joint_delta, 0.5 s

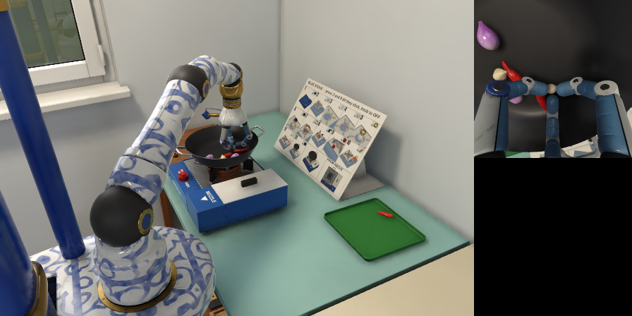R joints -46 58 7 52 -6 71 23, 470 467 126, 0 0 -100, 88 47 0, 13, tips 0 -17 132, 13 7 131, -11 6 132. Torso joints 524. Base. Camera 55 -609 738, 32 81 -50, 92 -39 -5

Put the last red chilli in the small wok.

R510458500479499557485512t500495500i505503501m493504500 B500500500
